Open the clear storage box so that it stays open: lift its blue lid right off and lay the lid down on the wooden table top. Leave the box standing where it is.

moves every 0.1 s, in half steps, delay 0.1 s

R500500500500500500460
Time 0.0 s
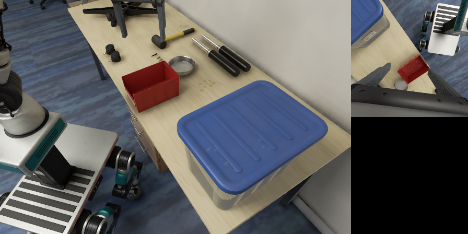C549 R469607432500600500403500526128e386539403

R504502495503504501460
R510504486505512504460
R517506472509522506500
R525508461514532507500
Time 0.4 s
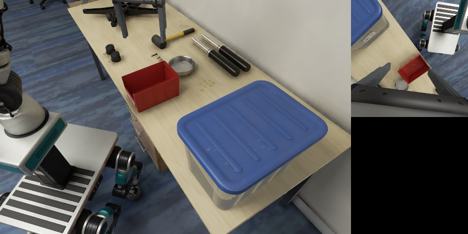C549 R471608430499600502405498531108e388540402

R529510451517538508460
R533510446520542508460
R534510443520544508472
R534512443521544510500
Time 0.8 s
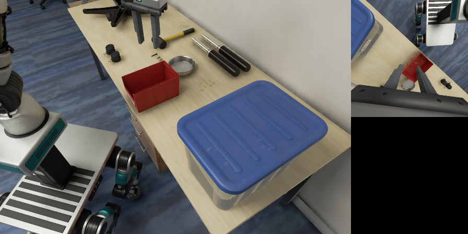C549 R476609422496599513414490550040e392541399

R534512443520544508500
R533514441520544508500
R532514440520544508500
R530514438522544507500
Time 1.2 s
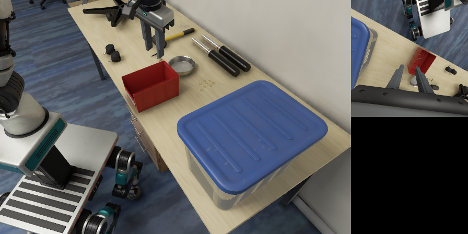C549 R481612413495597525430479568040e396543395

R529514436522544507500
R528514435521544505500
R528516435521544505500
R525514434522544504500
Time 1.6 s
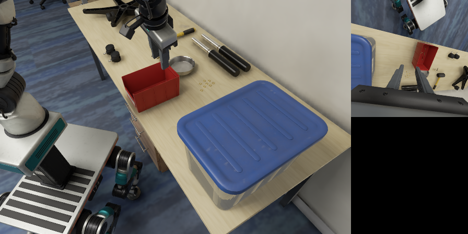C549 R486614403500593537449468580040e399544390

R524516433522544504500
R523516431522544504500
R523518431522544504500
R522518429521544503500
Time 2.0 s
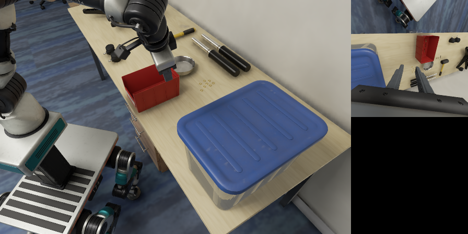C549 R490616392508587548470456585040e401545385

R520518426521544503500
R518516427523544501500
R517518425523544501500
R516518424523544501500
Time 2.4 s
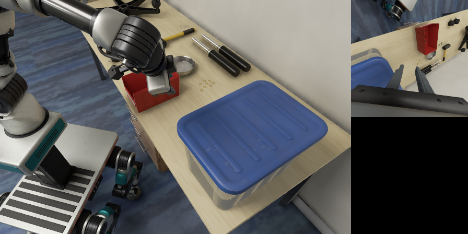C549 R493619380519581555492445583040e401546380

R515520422522544500500
R512520422522544500500
R509520421522544500500
R509520421522544500500
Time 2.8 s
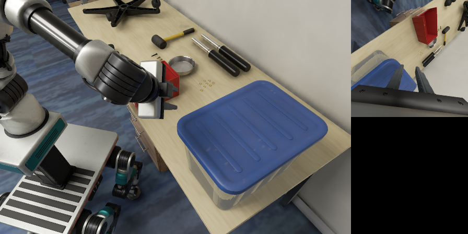C549 R495622368533574558512435575040e401547375

R508522419522544500500
R507522418521544498500
R504524417522546497500
R500524415522546497500
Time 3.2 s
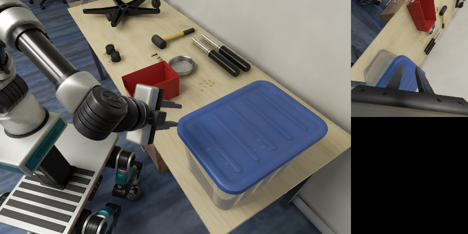C549 R496626355548567557528427562040e401548370

R497524415522544497500
R496524413521544495500
R496524416521544495500
R495524419521542495500
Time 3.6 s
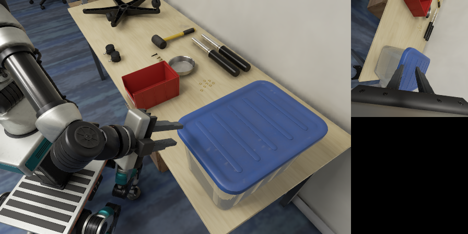C549 R496630341563559551540419544040e400549365

R494522427518536498500
R494518441513530498500
R496512462509520499500
R498506479
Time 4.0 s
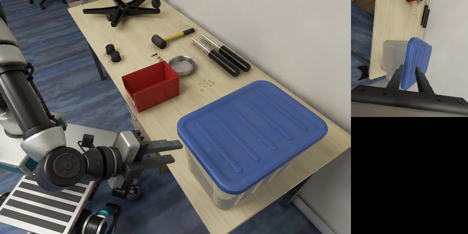C549 R495633331572554544545416529040e400550361

hold
hold
hold
R506512513501500497500
R516524528502500496500
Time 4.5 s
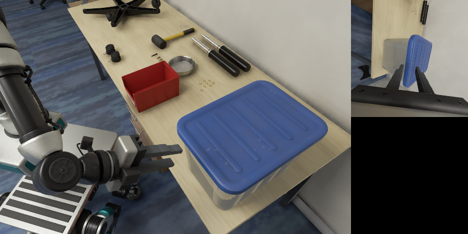C549 R495633330573553543546415527040e400550361

R527542547503500493500
R535552558504500492500
R536556560504500492500
R536550556
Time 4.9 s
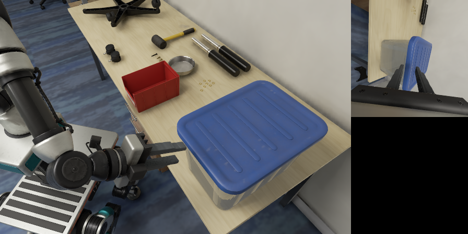C549 R499640337575550544543413525040e404552362

R532538546502500496500
R529526536
R527516525
R526508516
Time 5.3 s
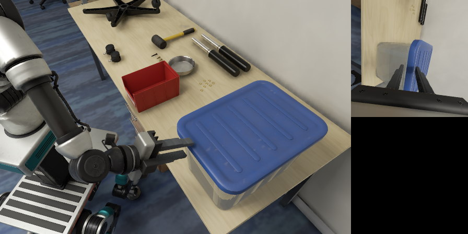C549 R505646345576547545541412524040e407554362

R520504511
R512502507
hold
hold
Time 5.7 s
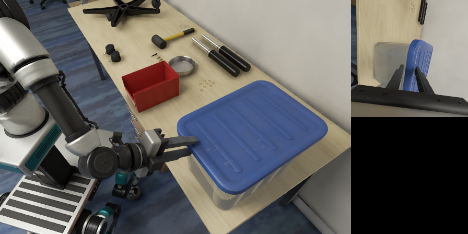C549 R507646346576547545541412524040e408555363

R500500500
R497498499
R497492499
R497486499502500499500
R499476498502500496500
R499470498506500491500
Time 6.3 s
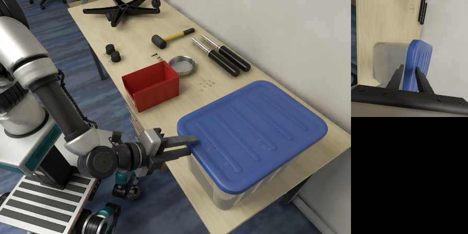C549 R507645346576547545540412524040e407554363

R497460499509500482500
R496454498515500473500
R498452494521500464500
R504458488523500460500
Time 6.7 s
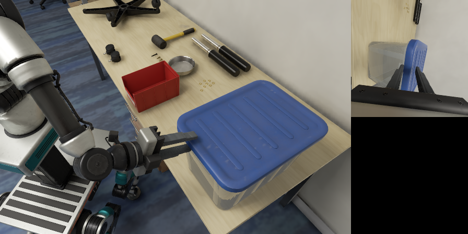C549 R507639346580536548531407519040e406554360

R514470478523500460500
R526480468523500460500
R546492461520500465500
R566498458517500472500
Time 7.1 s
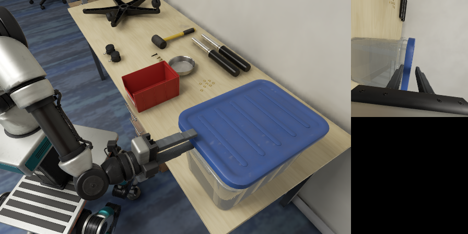C549 R509634343585512551510401506040e411563351

R581500459
R589502461506502491500
R589502464502502496500
R581500469
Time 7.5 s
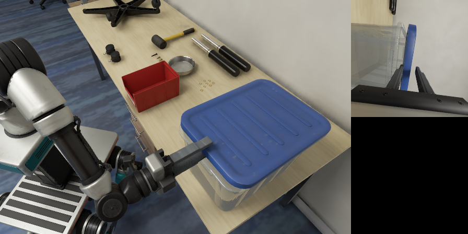C549 R522634336586501552501400500040e417574345

R557500481
hold
hold
hold
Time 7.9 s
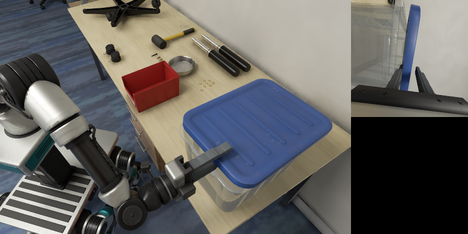C549 R530634333586500551500400500040e420579344

hold
hold
R503482501500500500460
R507464503
R512434507
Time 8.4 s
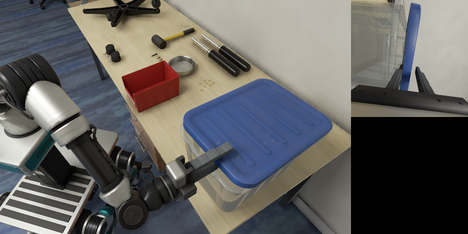C549 R531633333586500551500400500025e420578345

R517412510
R525386515
R530372519
R527364515
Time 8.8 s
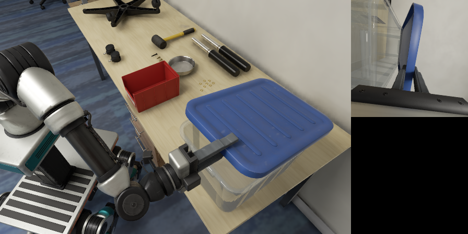C549 R534619335586501551501400500024e417571349

R520364511
R512382507
R506406505504502495500
R504444502
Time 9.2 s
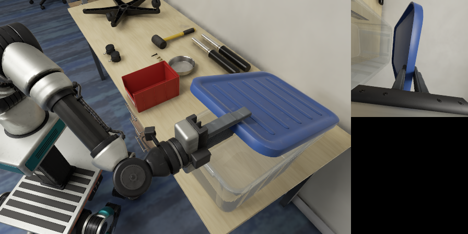C549 R537599337586502551502400501023e413564353

R500470500504500495500
hold
hold
R500498500
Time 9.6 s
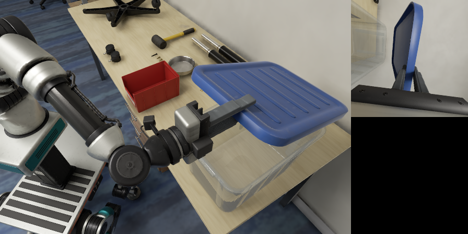C549 R537594337586500551500400500023e413563353

hold
R490498510
R474498525
R450498551
R427500574503500498500
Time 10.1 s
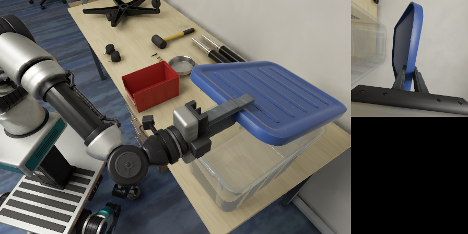C549 R535594339586500551500400500023e410559355

R411500590
R401502599
R397502604
R395502605
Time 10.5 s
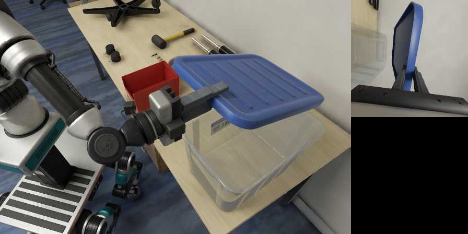C549 R521595353587500550500400500023e399548365

R393502606502500499500
R395502605
R395502605
R395502605
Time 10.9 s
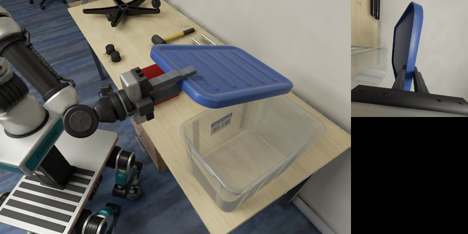C549 R504595369587500549500400500023e384539374

R397508604
R398516603
R409542591
R429578570
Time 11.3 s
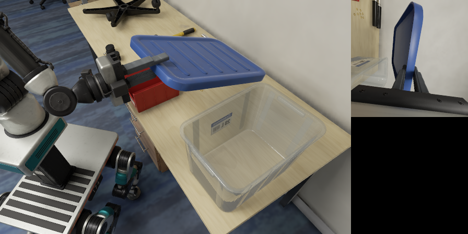C549 R488597386587500549500400500023e371534382

R454610543
R477632520
R493640505e639550437
R501644497502500499500
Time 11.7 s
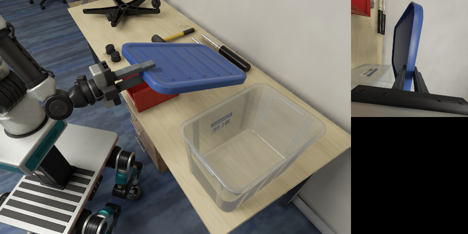C549 R480614393587499550499400500023e385539377

R502646496
R501646494
R502644496
R503638493e616616443
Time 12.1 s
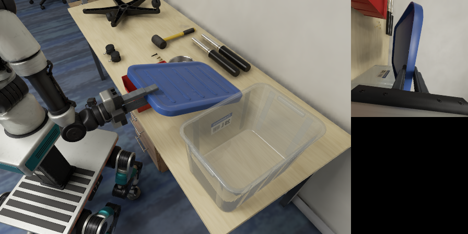C549 R481638392587499549499400499023e409555366

R506624491e593610449
R508606487e572596456
R509590482e556582464
R511580478500500500500e545572470
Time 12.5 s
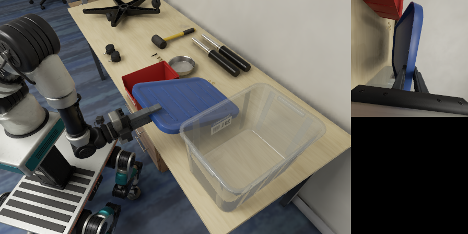C549 R482658390587500549500400500023e423572359

R506576477499500503500
R499576481496500508500
R492582484495500513500
R485594486489502522500
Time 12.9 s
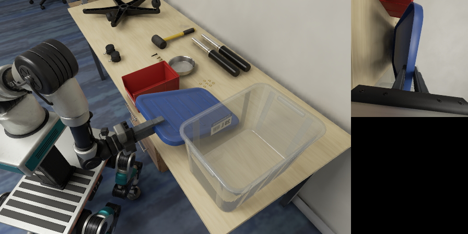C549 R483670387587501550501400500023e428583355

R483592490485500527500
R484584491486500526500
R488562493490500521500
R492538496
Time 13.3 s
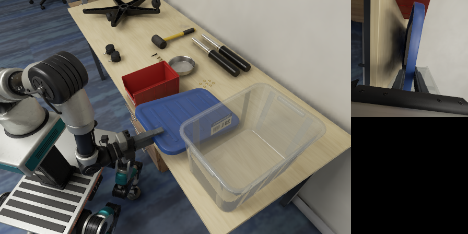C549 R480684385586515549512401508024e431587356

hold
hold
R500504500497500507500
hold
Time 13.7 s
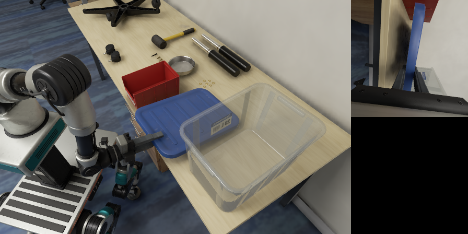C549 R480687385586517548515401509024e431588356

R500502500498500508500
hold
hold
hold
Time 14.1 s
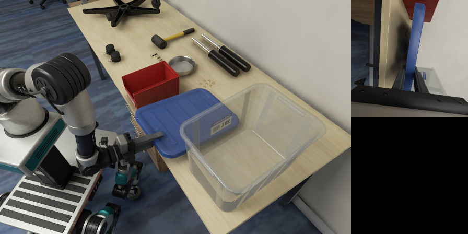C549 R480687385586518548516402509024e431587356

hold
hold
R500504500
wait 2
R501508502494500509540
R505512504491500516540
R506516505486500526540
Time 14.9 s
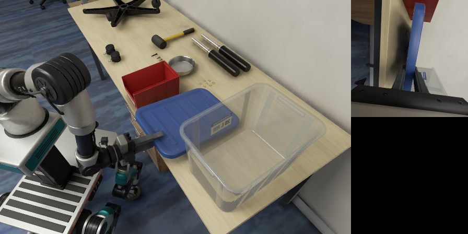C549 R480688385586520548517402510034e431586357

R508514504484500530536
R507516503483500531500
R507516503483500531500
R506516501484500530500
